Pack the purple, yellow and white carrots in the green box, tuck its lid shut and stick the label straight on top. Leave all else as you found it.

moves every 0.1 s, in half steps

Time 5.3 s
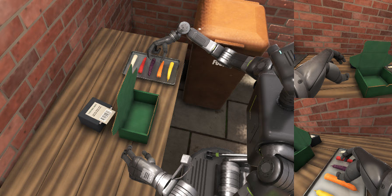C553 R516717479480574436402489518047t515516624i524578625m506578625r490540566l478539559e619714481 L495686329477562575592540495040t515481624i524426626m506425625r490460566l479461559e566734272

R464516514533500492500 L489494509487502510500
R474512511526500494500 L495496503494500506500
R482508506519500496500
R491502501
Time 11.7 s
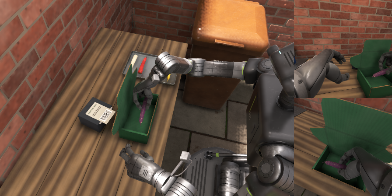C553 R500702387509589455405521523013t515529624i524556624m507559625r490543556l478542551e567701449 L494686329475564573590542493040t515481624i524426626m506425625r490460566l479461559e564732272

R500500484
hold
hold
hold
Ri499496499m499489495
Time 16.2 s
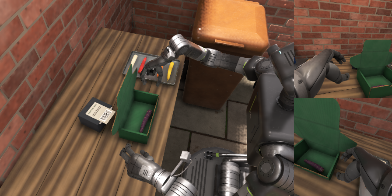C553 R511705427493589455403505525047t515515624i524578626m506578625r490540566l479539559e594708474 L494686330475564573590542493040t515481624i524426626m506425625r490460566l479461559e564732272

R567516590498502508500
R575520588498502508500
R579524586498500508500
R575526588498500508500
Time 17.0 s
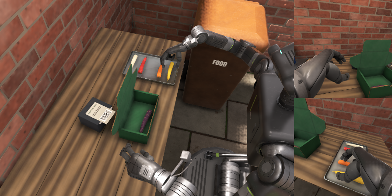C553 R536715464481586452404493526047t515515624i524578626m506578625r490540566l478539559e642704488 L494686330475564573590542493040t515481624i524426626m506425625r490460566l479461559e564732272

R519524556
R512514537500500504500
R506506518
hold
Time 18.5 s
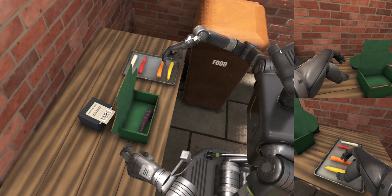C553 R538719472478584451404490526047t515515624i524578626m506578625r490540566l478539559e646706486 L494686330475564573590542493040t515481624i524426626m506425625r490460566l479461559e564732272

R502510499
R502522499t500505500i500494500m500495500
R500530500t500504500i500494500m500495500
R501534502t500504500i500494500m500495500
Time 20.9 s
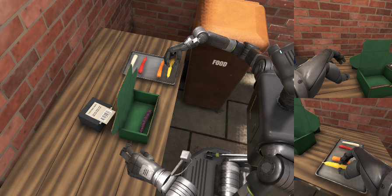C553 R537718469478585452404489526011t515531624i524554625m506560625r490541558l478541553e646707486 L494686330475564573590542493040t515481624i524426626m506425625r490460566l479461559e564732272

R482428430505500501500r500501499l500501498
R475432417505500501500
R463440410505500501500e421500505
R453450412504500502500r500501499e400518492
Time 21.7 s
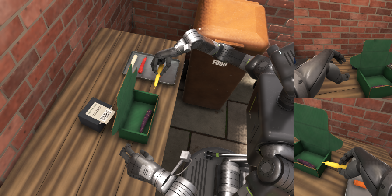C553 R517700435476587458404486525011t515531624i524554625m506560625r490542556l478542551e611707483 L494686330475564573590542493040t515481624i524426626m506425625r490460566l479461559e564732272

R433486407504500502500
R441492405504500502500
R448500400504500502500
R455506396504500502500
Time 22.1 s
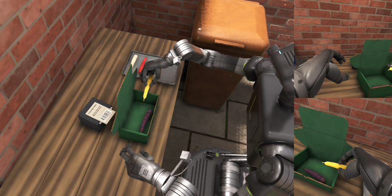C553 R506699418476588460404485524011t515531624i524554625m506560625r490542556l478542551e590708472 L494686330475564573590542493040t515481624i524426626m506425625r490460566l479461559e564732272

R460510396
R461510398504502502500
R465508405
R472506421503500501500
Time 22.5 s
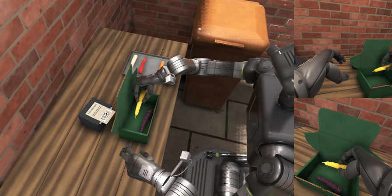C553 R496702395475589462404484525011t515531624i524554625m506560625r490542556l478542551e577709457 L494686329475564573590542493040t515481624i524426626m506425625r490460566l479461559e564732272

R481504444
R488502463501500502500
R495500484
hold
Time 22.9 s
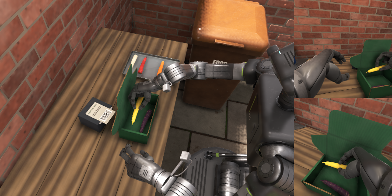C553 R494702388475589463405483524011t515531624i524554625m506560625r490542556l478542551e572709451 L494686329475564573590542493040t515481624i524426626m506425625r490460566l479461559e564732272

hold
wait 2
R502498503
R504498507
hold
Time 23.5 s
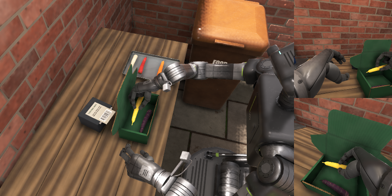C553 R494702389474589463405483524011t515531624i524554625m506560625r490542556l478542551e572709451 L494686329475564573590542493040t515481624i524426626m506425625r490460566l479461559e564732272

hold
Rt500516495i499495499m499491496r499501500
hold
R501500502
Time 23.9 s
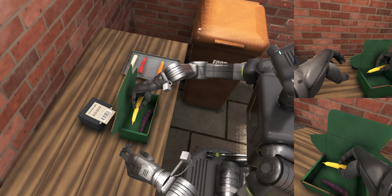C553 R494702389474589463405483524011t515531624i524554626m505560625r490543556l478542551e572709451 L494686329475564573590542493040t515481624i524426626m506425625r490460566l479461559e564732272

R502508503
R503520505
R507536508
R507550508e525522511
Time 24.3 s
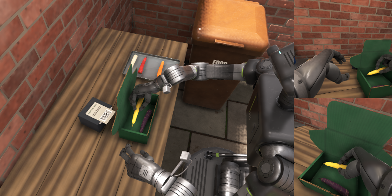C553 R494708390474589463405483524011t515531624i524554626m505560625r490543556l478542551e574711452 L494686329475564573590542493040t515481624i524426626m506425625r490460566l479461559e564732272

R505562509500500500500
R505568509
R505568504
R503556501
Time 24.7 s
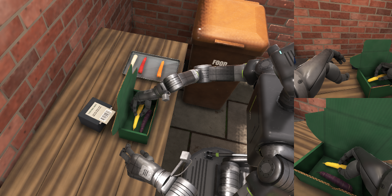C553 R495722391475589463405483524011t515531624i524554626m505560625r490543556l478542551e581718453 L494686329475564573590542493040t515481624i524426626m506425625r490460566l479461559e564732272

R501542502
R501530502
R503516501
R503508501
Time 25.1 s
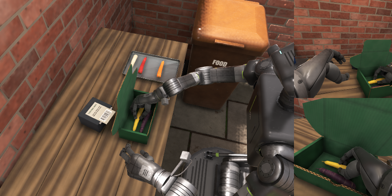C553 R495728391474589463405483524010t515532624i524554626m505559625r490543556l478542551e584721453 L494686329475564573590542493040t515481624i524426626m506425625r490460566l479461559e564732272

Rt500517495i499493498m500489496
hold
hold
hold
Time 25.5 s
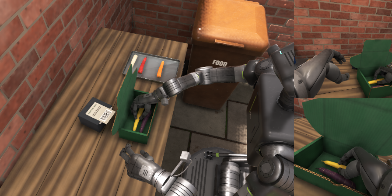C553 R495728391474589463405483524009t515532624i524553626m506559626r490543556l478542551e584721453 L494686329475564573590542493040t515481624i524426626m506425625r490460566l479461559e564732272

hold
hold
hold
R502498499
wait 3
Rt500511497i499497499m500494497
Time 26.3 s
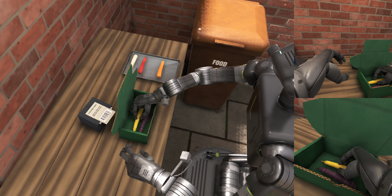C553 R495728391474589463405483524009t515531624i524553626m506559626r490543556l478542551e584721453 L494686329475564573590542493040t515481624i524426626m506425625r490460566l479461559e564732272

R503496501t500502500i500499500m500499500
R503494501t500499500i500501500m500501500
R503492501t500499500i500502500m500502500
R503486498t500498500i500503500m500502500
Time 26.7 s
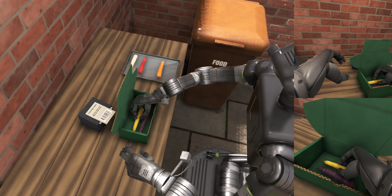C553 R495727391474589463405483524012t515530624i524554626m506560626r490543556l478542551e584721453 L494686329475564573590542493040t515481624i524426626m506425625r490460566l479461559e564732272

R505476497t500495500i500509500m500506500r500499502l500499502
R507458496501500497500t500490500i499513500m500510500r501497504l500499503
R509440499500500496500t500486500i500518500m500514500r500498506l501497504e474470504
R515424510499500494500t500488500i500517500m500513500r500499504l501499505e475460513
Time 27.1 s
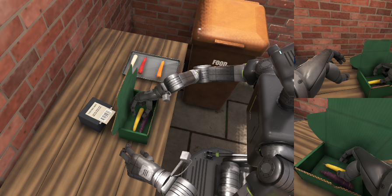C553 R496718390476590463404485524037t515519625i524570626m506572626r490540561l478539554e580718453 L494686329475564573590542493040t515481624i524426626m506425625r490460566l479461559e564732272

R522422529499500494500t500494500r500500502e483460522
R528430555497498495500r500500502l500500503e502466538
R533446576498498497500r500500502l501499502
R535464595499498498500r500500502l500500502
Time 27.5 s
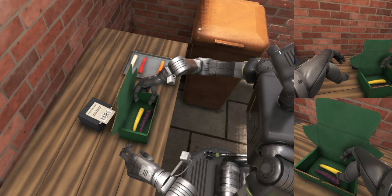C553 R502705402479590461404488524048t515515625i524578626m506578626r490540564l479539558e580711460 L494686329475564573590542493040t515481624i524426626m506425625r490460566l479461559e564732272

R536482604500496500500r500500502
R534494612499496503500r500500502l500500501
R529500613
R520506613499498503500
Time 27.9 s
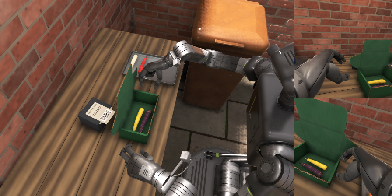C553 R508704424479589461403487522048t515515625i524578626m506578626r490540566l478539560e594710473 L494686330475564573590542493040t515481624i524426626m506425625r490460566l479461559e564732272

R509512613499496503500
R497518613500496504500
R487522612
R479524610502498503500
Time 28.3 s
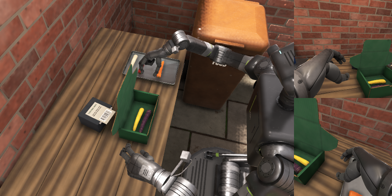C553 R506709447478589460403484520048t515515625i524578626m506578626r490540566l478539560e606708481 L494686330475564573590542493040t515481624i524426626m506425625r490460566l479461559e564732272

R472524607500496504500
R462522604
R450522599500498504500
R440522591502498503500
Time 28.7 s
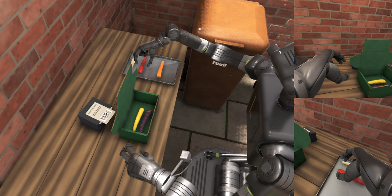C553 R497714469476588460403482518048t515515625i524578626m506578626r490540566l479539560e605707481 L494686330475564573590542493040t515481624i524426626m506425625r490460566l479461559e564732272

R435522587502498503500
R437518579502498503500
R445516565502498503500
R460512547502498503500
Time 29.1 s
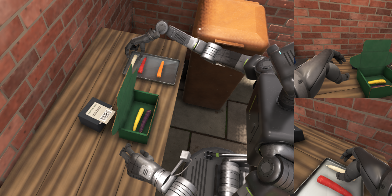C553 R485718484475588459403480516048t515515625i524578626m506578626r490540566l479539560e593702477 L494686330475564573590542493040t515481624i524426626m506425625r490460566l479461559e564732272

R475506529
R489500513
hold
hold
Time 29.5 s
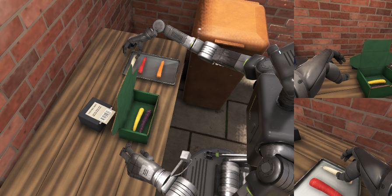C553 R483719487475588460403479515048t515515625i524578626m506578626r490540566l479539560e588699475 L494686330475564573590542493040t515481624i524426626m506425625r490460566l479461559e564732272

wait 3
R501496497
hold
hold
R502502499496502498500t500505500i500494500m500494500
R504510500492504495500
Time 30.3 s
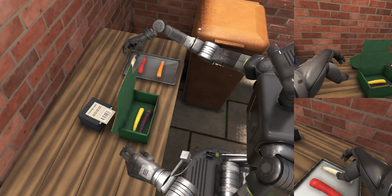C553 R483719487475588459403480516046t515516625i524577626m506577626r490540566l479539560e588699475 L494686330475564573590542493040t515481624i524426626m506425625r490460566l479461559e564732272

R507520500489506493500t500505500i500494500m500494500
R508530502486506492500t500505500i500494500m500494500
R508536502486506492500t500505500i500494500m500494500
R507536500489506493500t500505500i500494500m500494500
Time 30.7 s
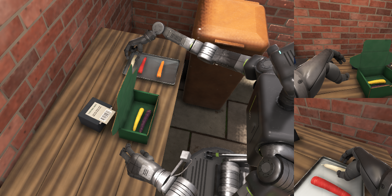C553 R484725487478585452403487521031t515523625i524569626m506569626r490540566l479539560e587700474 L494686330475564573590542493040t515481624i524426626m506425625r490460566l479461559e564732272

R506528499t500505500i500494500m500494500
R504516500t500505500i500494500m500494500
R503506498t500505500i500494500m500494500
R502502499t500506500i500494500m500494500
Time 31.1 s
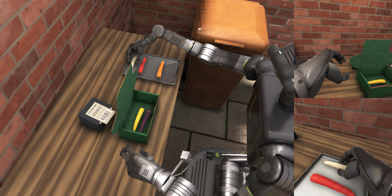C553 R485729487479584451403489523018t515528625i524562626m506561626r490540566l479539560e588702473 L494686330475564573590542493040t515481624i524426626m506425625r490460566l479461559e564732272

Rt500501500i500494500m500499500
Ri499493499m500500499
Ri499493500
Rt500506499i499498499m500497499
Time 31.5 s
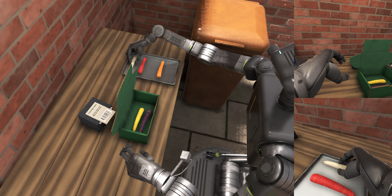C553 R484729487479584451403489523015t515528625i524556626m506560625r490540566l479539560e588702473 L494686330475564573590542493040t515481624i524426626m506425625r490460566l479461559e564732272

Rt500512497i499497498m500495498r500500499l500500499 L502498499
Rr500500497l501500498
Ri499496498l501500497
Rt500509498r500500497
